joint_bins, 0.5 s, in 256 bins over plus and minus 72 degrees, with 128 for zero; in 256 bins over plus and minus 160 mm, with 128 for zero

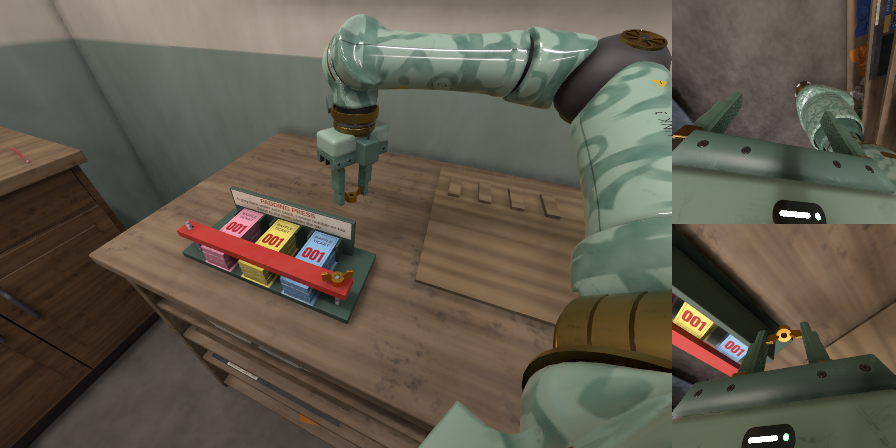R joints 138 59 -113 108 143 -111 83, 494 -307 118, 0 -1 -100, -2 -100 1, 44. L joints -32 76 63 139 147 -136 90, 320 404 58, 0 0 -100, 0 -100 0, 110. Torso joints 197. Base. Head -37 41. Camera 199 -50 386, 60 -45 -66, -60 -80 0

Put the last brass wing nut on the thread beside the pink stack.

121 115 136 121 130 127 106 80 128 128 128 128 128 128 128 255 128 128 128 128 128 128
